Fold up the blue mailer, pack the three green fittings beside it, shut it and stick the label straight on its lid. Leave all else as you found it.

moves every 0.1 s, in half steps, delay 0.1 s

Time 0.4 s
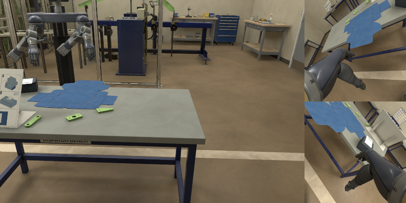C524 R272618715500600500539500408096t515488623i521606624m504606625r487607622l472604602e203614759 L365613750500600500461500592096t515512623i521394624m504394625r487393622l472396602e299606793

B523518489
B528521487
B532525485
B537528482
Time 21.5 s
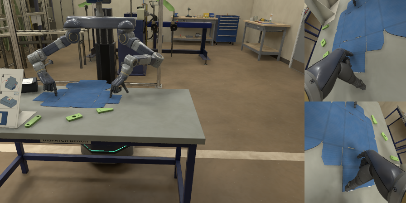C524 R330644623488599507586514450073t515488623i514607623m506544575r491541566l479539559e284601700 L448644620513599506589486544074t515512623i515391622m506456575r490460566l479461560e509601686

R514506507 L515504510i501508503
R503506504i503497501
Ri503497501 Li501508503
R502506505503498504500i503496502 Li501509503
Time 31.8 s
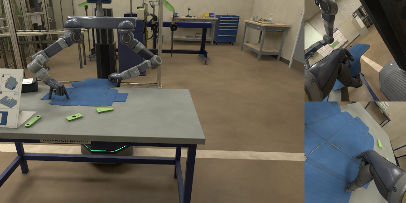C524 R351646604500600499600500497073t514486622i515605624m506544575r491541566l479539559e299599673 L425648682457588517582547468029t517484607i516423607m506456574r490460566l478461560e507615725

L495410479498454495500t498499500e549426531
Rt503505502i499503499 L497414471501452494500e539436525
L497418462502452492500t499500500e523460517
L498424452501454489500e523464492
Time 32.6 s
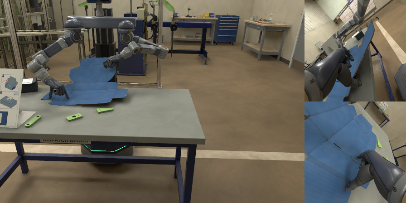C524 R350646604501600499600499496072t515488623i514607623m506544575r491541566l479539559e298598673 L424615664471595491591530529029t516483607i516423607m506456574r490460566l478461560e520593724

L498458418508458484500e512424393
L499466413508458484500
Rt501503501i503501500 L499472411510458485500t500501500
L500478410510458485500
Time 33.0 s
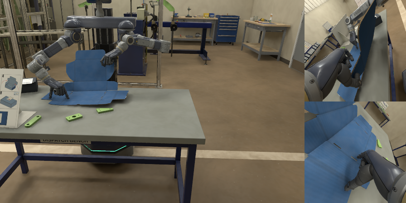C524 R351646604501600499600499496072t516488623i514606623m506544575r491541566l479539559e299598673 L425606646486599491580517557029t516483607i516423607m506456574r490460566l478461560e523578700

L500486407512460486500e468438411
Rt500503500i503500500 L500494407511462488500e463450419
L500504410509468491500t499499499e459464433
Ri504500500 L500514410508476493500e464478445
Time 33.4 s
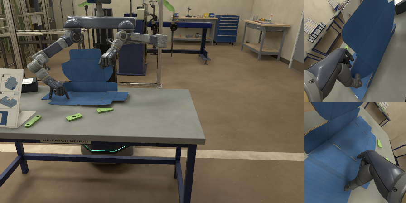C524 R351646604500600499600499496073t516488623i514607623m506544575r491541566l479539559e298599673 L426604626497600497562504579030t516484607i516423607m506456574r490460566l478461560e516565681

L499520411505486496500
Rt499505501i503499501 L496530410501494498500
L496544405e462526457
Ri503498501 L496542426e469522468
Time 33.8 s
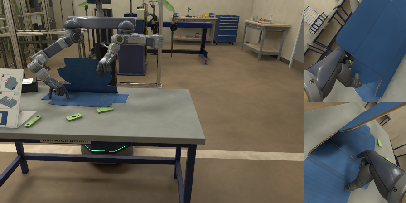C524 R351646604499600499600501495073t516488622i515607623m506544575r491541566l479539559e298599673 L426610606499600501554500584029t516483607i516423607m506456574r490460566l478461560e508564669

L498522465498500499500
Ri503497501 L499496511
Ri503496501 L501474550
Rt498505501i503494502e504512502 L501464575e531478532
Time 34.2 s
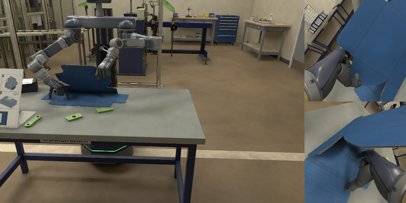C524 R351646603499600499600500495073t516487622i515607623m506544575r491541566l479539559e298598673 L426612602500600501554500584029t516483607i516423607m506456574r490460566l478461560e505567666

Ri503492503 L502464582497504501500e530480537
Rt497505501i502490504e504508502 L500470586497510501500t500501500e532488542
Ri502489504 L499478588495516504500e532500546
Ri502487504 L498490589494522506500e537514554
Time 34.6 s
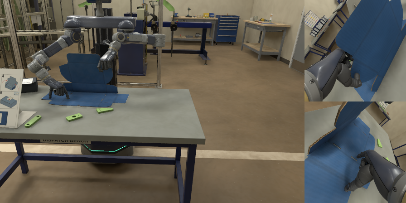C524 R351646604500600499600500495073t516487622i515606623m506544575r491541566l479539559e298598673 L426605620499600498558503581029t516483607i516423607m506456574r490460566l478461560e512563674

L498496589494528508500t501500500e535526562
Ri503487503 L497502591490534510500e537542576
L495508590489538512500
Ri503487503 L496516588491540513500
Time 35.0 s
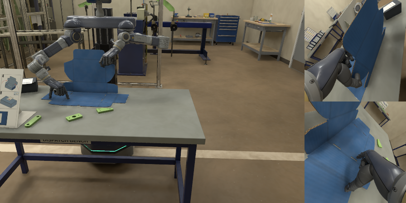C524 R351646604501600499600499495073t516486622i515605624m506544575r491541566l479539559e298598673 L426605639491599491574513566029t516484607i516423607m506456574r490460566l478461560e520568688

Rt497506501 L497524587493540514500
L495522565493530512500
L495510531496516507500
hold
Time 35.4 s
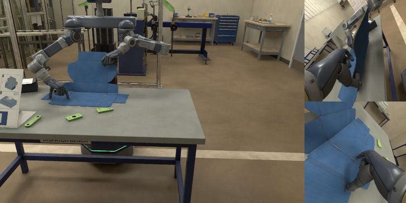C524 R351646604501600499600499495073t515486622i515605624m506544575r491541566l479539559e298598673 L425609654479597489586524546029t516484607i516423607m506456574r490460566l478461560e523583707

hold
hold
Lt499500500
Rt497506501 L496500498
hold
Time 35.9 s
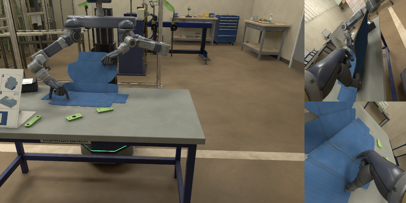C524 R351646604501600499600499495073t515486622i515605624m506544575r491541566l479539559e298598673 L425609654479597489586524545029t516484607i516423607m506456574r490460566l478461560e523584708

L496500498
hold
Rt496506501
hold
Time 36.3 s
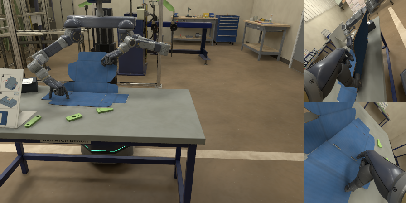C524 R351646604501600499600499495073t515486622i515605624m506544575r491541566l479539559e298598673 L424609654479597489586524545029t516484607i516423607m506456574r490460566l478461560e523584708

hold
L549502501
R498522508 L602504500500502500500
R515500526502492501500 L616504496502500501500e493522607
R538480547502486501500 L601506485504494497500e495504565
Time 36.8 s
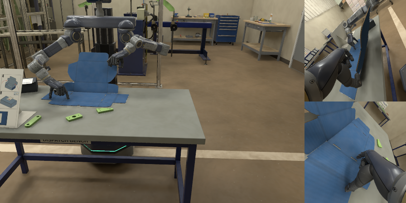C524 R351646604501600499600499495071t513487622i515603624m506544575r491541566l479539559e298598673 L438609654478597489586524544029t516484607i516423607m506456574r490460566l478461560e523587721

R560478570501482503500i503492502 L571510461510478490500
R575484585499480502500t503497500i500505499 L541514440517464484500
R580494588500480500500i498512498e504516509 L519520426522454480500
R571498579501482498500i497512497e505510503 L506522417523450478500
